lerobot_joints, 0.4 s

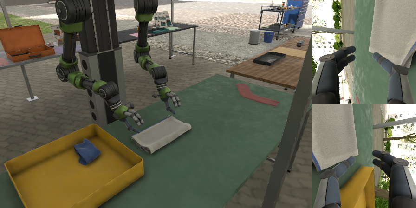R joints -8 -32 124 3 -64 -1, 428 -160 102, 91 17 -38, 39 1 92, 40, tips 0 -29 145, 12 28 147, -12 28 146. L joints -23 -29 123 -2 -68 14, 431 101 102, 89 -20 -40, -41 2 -91, 40, tips 0 29 145, 12 -28 147, -12 -28 147. Torso joints 676. Base. Camera 1155 -709 705, -65 60 -47, 69 73 -3
{"right_j1.pos": -8.2, "right_j2.pos": -32.5, "right_j3.pos": 124.0, "right_j4.pos": 3.4, "right_j5.pos": -64.2, "right_j6.pos": -1.0, "right_grip.pos": 32, "right_thumb_x.pos": 0.0, "right_thumb_y.pos": -29.1, "right_thumb_z.pos": 145.4, "right_index_x.pos": 11.5, "right_index_y.pos": 27.8, "right_index_z.pos": 146.8, "right_middle_x.pos": -11.5, "right_middle_y.pos": 28.0, "right_middle_z.pos": 146.4, "left_j1.pos": -23.3, "left_j2.pos": -28.8, "left_j3.pos": 122.8, "left_j4.pos": -2.5, "left_j5.pos": -67.8, "left_j6.pos": 13.8, "left_grip.pos": 32, "left_thumb_x.pos": 0.0, "left_thumb_y.pos": 29.4, "left_thumb_z.pos": 145.4, "left_index_x.pos": 11.5, "left_index_y.pos": -27.8, "left_index_z.pos": 146.7, "left_middle_x.pos": -11.5, "left_middle_y.pos": -28.1, "left_middle_z.pos": 146.9, "t1.pos": 675.7, "forward.pos": 0.0, "left.pos": 0.0, "turn_left.pos": 0.0}

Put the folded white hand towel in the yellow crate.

{"right_j1.pos": -9.9, "right_j2.pos": -25.0, "right_j3.pos": 124.8, "right_j4.pos": 15.1, "right_j5.pos": -77.6, "right_j6.pos": 40.9, "right_grip.pos": 32, "right_thumb_x.pos": 0.0, "right_thumb_y.pos": -29.2, "right_thumb_z.pos": 145.3, "right_index_x.pos": 11.5, "right_index_y.pos": 27.9, "right_index_z.pos": 146.7, "right_middle_x.pos": -11.5, "right_middle_y.pos": 28.1, "right_middle_z.pos": 146.4, "left_j1.pos": -22.7, "left_j2.pos": -21.3, "left_j3.pos": 122.6, "left_j4.pos": 11.2, "left_j5.pos": -77.5, "left_j6.pos": 52.4, "left_grip.pos": 32, "left_thumb_x.pos": 0.0, "left_thumb_y.pos": 29.4, "left_thumb_z.pos": 145.4, "left_index_x.pos": 11.5, "left_index_y.pos": -28.3, "left_index_z.pos": 146.6, "left_middle_x.pos": -11.5, "left_middle_y.pos": -28.2, "left_middle_z.pos": 146.8, "t1.pos": 675.7, "forward.pos": 0.0, "left.pos": 0.2, "turn_left.pos": 0.0}
